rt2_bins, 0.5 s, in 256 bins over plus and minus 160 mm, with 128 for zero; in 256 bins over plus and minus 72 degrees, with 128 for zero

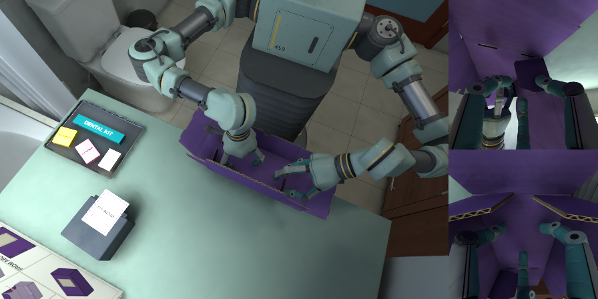R 474 -24 22, 1 18 -98, -84 53 9, 63, tips 0 -40 146, 34 19 147, -34 20 147. L 508 106 69, 27 -66 -70, 70 63 -33, 46, tips 0 32 147, 26 -15 146, -26 -15 146. Base. Camera 770 7 745, -38 -11 -92, -38 93 4

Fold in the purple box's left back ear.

0 128 127 128 128 128 128 134 128 128 128 128 128 128 128 128 128 142 104 120 131 131 135 177 128 127 128 128 128 128 128 128 128 128 128 128
